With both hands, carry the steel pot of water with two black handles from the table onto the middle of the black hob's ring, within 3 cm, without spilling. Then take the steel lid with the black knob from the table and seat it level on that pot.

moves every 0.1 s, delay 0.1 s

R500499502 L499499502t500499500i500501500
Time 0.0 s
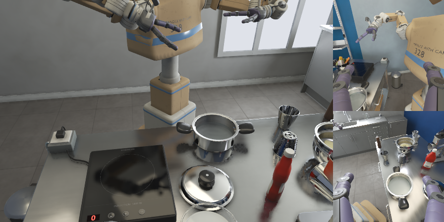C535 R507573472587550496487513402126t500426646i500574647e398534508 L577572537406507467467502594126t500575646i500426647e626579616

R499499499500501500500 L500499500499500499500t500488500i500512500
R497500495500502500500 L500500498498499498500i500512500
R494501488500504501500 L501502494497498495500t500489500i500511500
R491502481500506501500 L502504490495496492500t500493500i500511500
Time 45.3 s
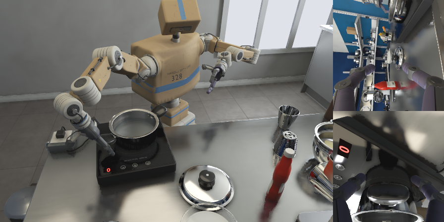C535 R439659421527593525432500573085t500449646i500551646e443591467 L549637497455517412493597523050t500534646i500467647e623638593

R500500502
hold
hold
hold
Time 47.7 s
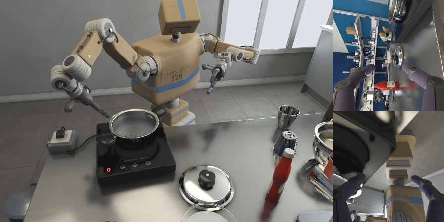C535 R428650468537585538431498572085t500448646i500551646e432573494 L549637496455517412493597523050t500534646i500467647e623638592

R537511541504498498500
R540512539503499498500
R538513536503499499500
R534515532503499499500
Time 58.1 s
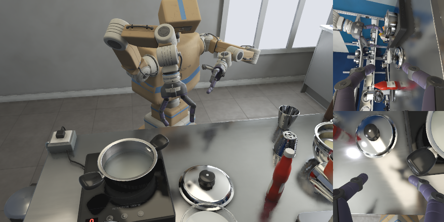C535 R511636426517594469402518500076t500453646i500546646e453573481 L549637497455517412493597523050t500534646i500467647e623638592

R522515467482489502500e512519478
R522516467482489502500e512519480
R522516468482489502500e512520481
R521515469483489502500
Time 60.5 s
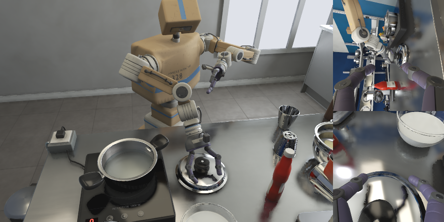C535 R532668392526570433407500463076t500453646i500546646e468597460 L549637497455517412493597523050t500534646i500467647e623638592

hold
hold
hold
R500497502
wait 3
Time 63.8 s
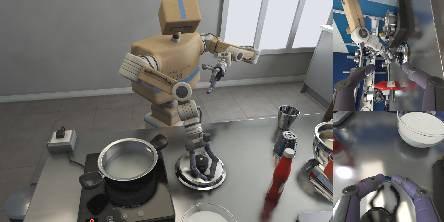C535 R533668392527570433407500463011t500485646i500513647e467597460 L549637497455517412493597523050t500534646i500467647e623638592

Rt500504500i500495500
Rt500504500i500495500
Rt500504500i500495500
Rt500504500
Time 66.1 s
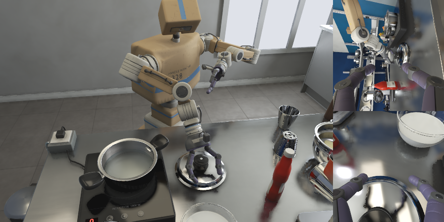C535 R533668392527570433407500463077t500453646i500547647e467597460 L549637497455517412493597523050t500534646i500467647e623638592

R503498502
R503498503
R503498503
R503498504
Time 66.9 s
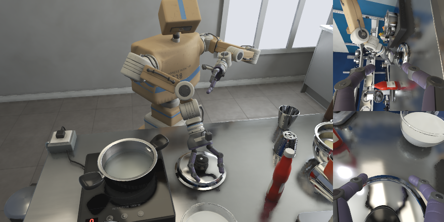C535 R535668393527570433407500463077t500453646i500547647e469597461 L549637497455517412493597523050t500534646i500467647e623638592

R501498508
R500498509
R499498510
R498498510
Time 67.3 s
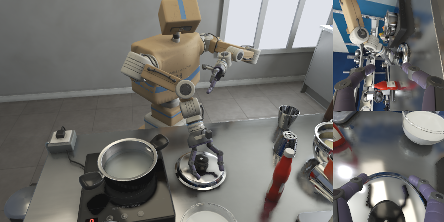C535 R535668396527570433407500463077t500453646i500547647e469596461 L549637497455517412493597523050t500534646i500467647e623638592

R496498511e496502499
R495498512
R495498513
R494498515
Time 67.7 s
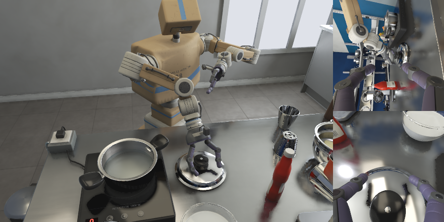C535 R534668400527570433407500463077t500453646i500547647e467596461 L549637497455517412493597523050t500534646i500467647e623638592

R494498516
R493498516
R494498516
R494499515500500500500
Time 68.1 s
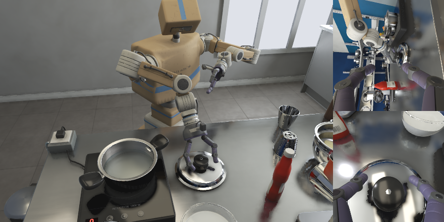C535 R531667406527570433407500463077t500453646i500547647e464594462 L549637497455517412493597523050t500534646i500467647e623638592

R495498512
R496498509
R498498506
hold
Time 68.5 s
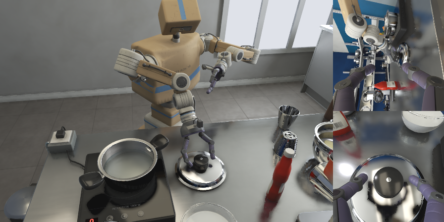C535 R530667410527570433407500463077t500453646i500547647e463593462 L549637497455517412493597523050t500534646i500467647e623638592

hold
hold
Rt500506501i500496500
hold
Rt500505500i500496500
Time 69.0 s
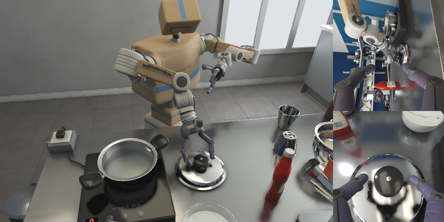C535 R530667411527570433407500463073t500455646i500545647e463593463 L549637497455517412493597523050t500534646i500467647e623638592

Rt500504500i500495500
Rt500504500i500495500
Rt500505500i500495500
Rt500505500i500495500
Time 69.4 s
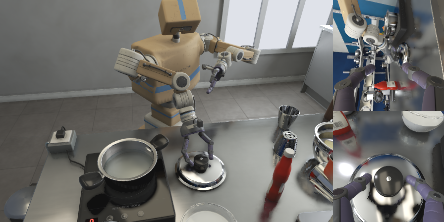C535 R530667411527570433407500463062t500461646i500540647e463593463 L549637497455517412493597523050t500534646i500467647e623638592

Rt500505500i500495500
Rt500505500i500495500
Rt500505500i500495500
Rt500501500i500495500
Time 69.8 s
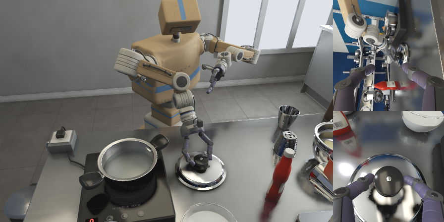C535 R530667411527570433407500463052t500466646i500535647e463593463 L549637497455517412493597523050t500534646i500467647e623638592

Rt500505499i500492499
Rt500514496i500480495
Rt500523493i500469490
Rt500524493i500467489
Ri500466488
Rt500523493
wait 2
R500493501
R500487501
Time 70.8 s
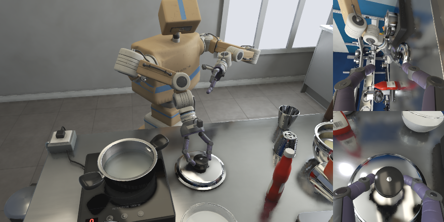C535 R530667411527570433407500463048t500469646i500533647e463593463 L549637497455517412493597523050t500534646i500467647e623638592

R500475502
R500464502
R500454502
R500449502e495489508
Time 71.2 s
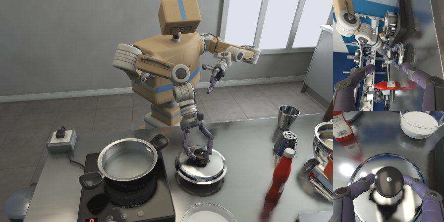C535 R529658410527570434407500463047t500469646i500533647e461589465 L549637497455517412493597523050t500534646i500467647e623638592

R499448502e496492506
R498451501e499490508
R493456500500501500500
R485462499499502500500
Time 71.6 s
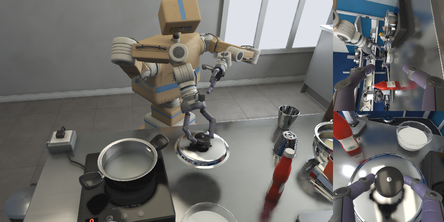C535 R529638410527570434407500463047t500469646i500533647e459585469 L549637497455517412493597523050t500534646i500467647e623638592

R472474496499504500500
R462484493500505500500
R454493491500506500500
R450496490499506500500e468503506
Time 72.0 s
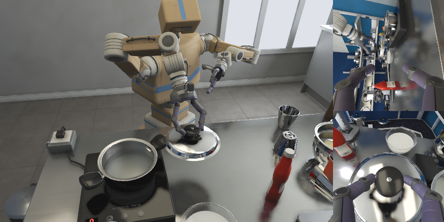C535 R517630408523570432405500467047t500469646i500533647e452582472 L549637497455517412493597523050t500534646i500467647e623638592

R448498490499506500500e468502510
R448498490500506500500e469501512
R448498490500507501500e472503512
R447498490500507501500e474504512
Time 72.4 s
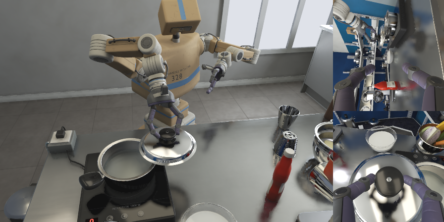C535 R495630403518570431403501475047t500469646i500533647e437584475 L549637497455517412493597523050t500534646i500467647e623638592

R449498491500507501500e476504513
R450498491500506500500e477507511
R456499492499506500500
R464502494499505501500e485509504
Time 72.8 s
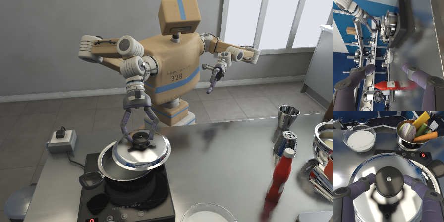C535 R475631399512570430401501484047t500469646i500533647e426587481 L549637497455517412493597523050t500534646i500467647e623638592

R475504496e491504504
R485505499500502501500e495501503
R494504501e499501500
R498502502e500501499
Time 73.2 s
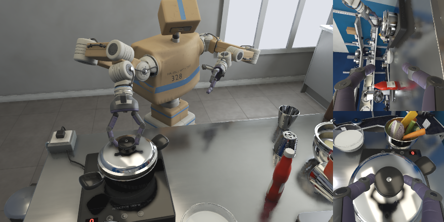C535 R465633397509570429401500488047t500469646i500533647e420590483 L549637497455517412493597523050t500534646i500467647e623638593

R500500502e501501498
Re501500499
hold
hold
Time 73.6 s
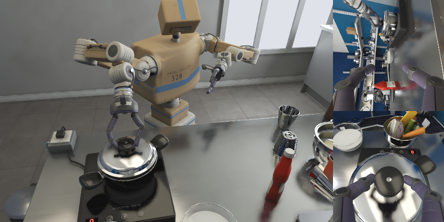C535 R465635397508570429401500488047t500469646i500533647e420590483 L549637497455517412493597523050t500534646i500467647e623638593

R500498502
R500500502
R500502502
R500503502
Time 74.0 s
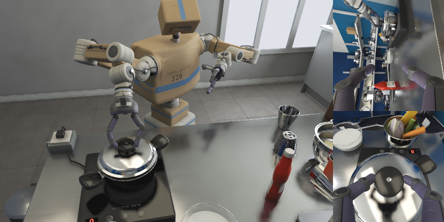C535 R465635397508570429401499488047t500469646i500533647e420590483 L549637497455517412493597523050t500534646i500467647e623638593

R499503502
R499502502
R500502502
R500503502
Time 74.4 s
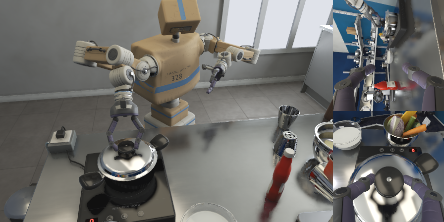C535 R465638397508570429401500488047t500469646i500533647e419592482 L549637497455517412493597523050t500534646i500467647e623638593

R500503502
R500497502500500500500
hold
hold
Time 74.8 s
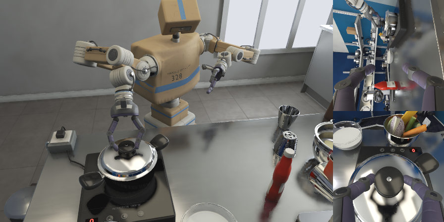C535 R465638397509569429401500488047t500469646i500533647e419592482 L549637497455517412493597523050t500534646i500467647e623638593

hold
R499498502
hold
R500499502t500521494i500469490
Rt500510498i500485497
Rt500499500i500501500
Rt500497500i500502500
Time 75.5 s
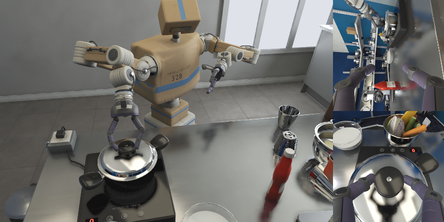C535 R465638397509569428401500488048t500468646i500533647e419592482 L549637497455517412493597523050t500534646i500467647e623638593

Rt500496500i500504500
Rt500487500i500512500
Rt500486500i500514500
Rt500490500i500509500
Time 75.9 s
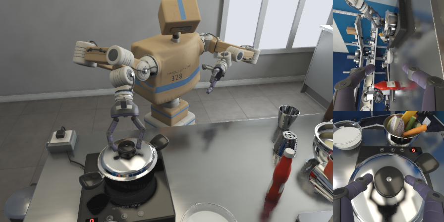C535 R465638397508569429401500488065t500459646i500541647e419592482 L549637497455517412493597523050t500534646i500467647e623638592

hold
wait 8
R499496502
R499493503
R499486505
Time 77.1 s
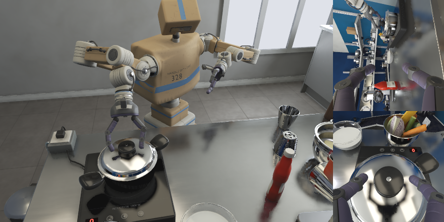C535 R465637397508569429401500488077t500453646i500547647e419592482 L549637497455517412493597523050t500534646i500467647e623638592

R499480507
R499471512e505481513
R498464518e506475521
R497461523e505476524
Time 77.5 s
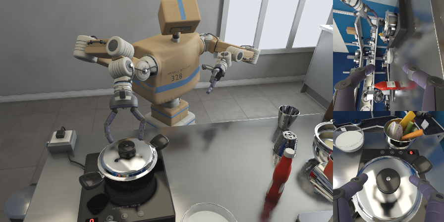C535 R465629400509569428401500488077t500453646i500547647e420588485 L549637497455517412493597523050t500534646i500467647e623638593

R496463524
R497470520
R498479514
R499489508
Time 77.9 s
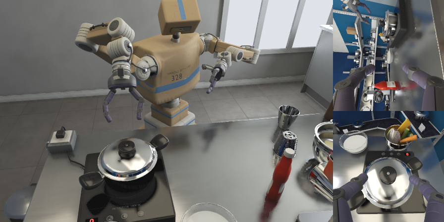C535 R464616409509569428401500488077t500453646i500547647e421580495 L549637497455517412493597523050t500534646i500467647e623638592

hold
hold
hold
hold
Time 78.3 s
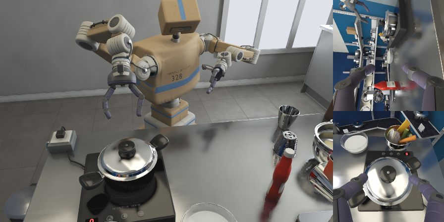C535 R464614409509569429401500488077t500453646i500547647e421579496 L549637497455517412493597523050t500534646i500467647e623638592

hold
hold
hold
hold
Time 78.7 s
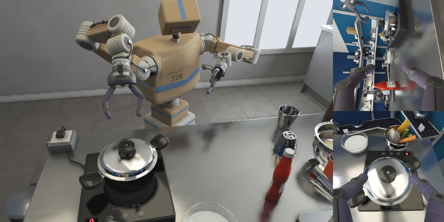C535 R464614410509569429401500488077t500453646i500547647e421579496 L549637497455517412493597523050t500534646i500467647e623638592

hold
hold
hold
hold
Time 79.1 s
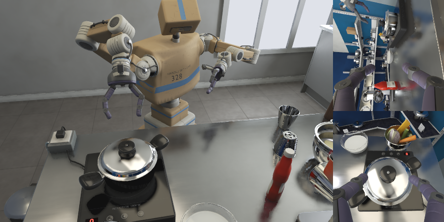C535 R464614410509569429401500488077t500453646i500547647e421579496 L549637497455517412493597523050t500534646i500467647e623638592

done
